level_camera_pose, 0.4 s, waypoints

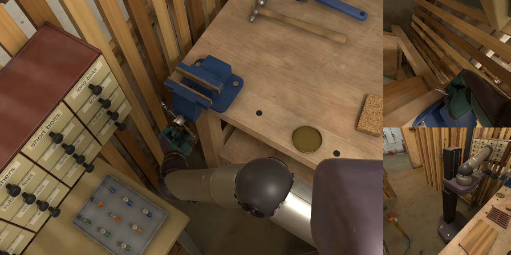R -140 1087 484, 50 27 82, -79 53 31, 0, tips 21 44 80, 15 58 127, 6 44 75, -10 40 67, -22 39 60. Camera 1098, -11 91 41, 99 12 0
R465772371550527582421553531000t500500500i500500500m500500500r500500500l500500500

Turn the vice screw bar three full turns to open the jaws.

R469754368551527582422554531000i501490498m500500501
